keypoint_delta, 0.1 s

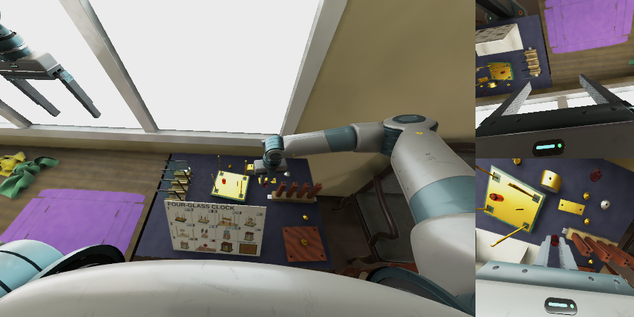R 132 689 352, 0 100 0, 99 0 10, 21. L -521 329 417, 0 100 0, -100 0 7, 128. Base. Camera 1636, 0 81 58, 100 0 0

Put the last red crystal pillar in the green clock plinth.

R447494534521500505479500499 L500500500 B500500500
